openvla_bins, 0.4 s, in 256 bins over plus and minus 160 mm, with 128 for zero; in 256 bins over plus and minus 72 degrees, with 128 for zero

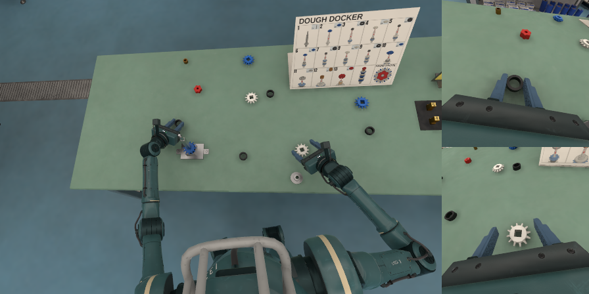R 327 4 1045, -32 -45 84, 86 -52 5, 75. L -194 -107 1180, 39 -57 72, 91 35 -22, 33. Base. Camera 1074, -13 -30 -94

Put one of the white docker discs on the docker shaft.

128 128 128 128 128 128 173 127 127 122 128 128 128 0 128 128 128
